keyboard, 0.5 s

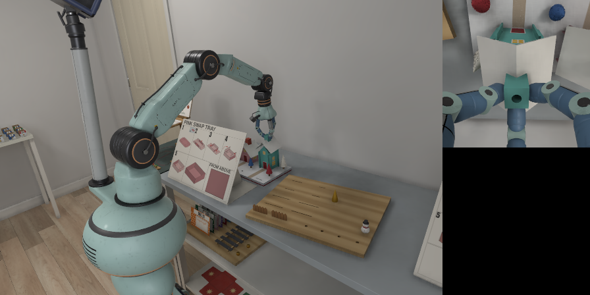R 167 523 1386, 8 99 6, -23 -4 97, 14, tips 0 -18 146, 16 10 146, -7 4 142. Base. Camera 701, -4 38 93, 99 10 0

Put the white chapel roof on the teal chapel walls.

> f14 w1 x12 thumb -1 -5 2 index 4 6 3 middle -5 2 2
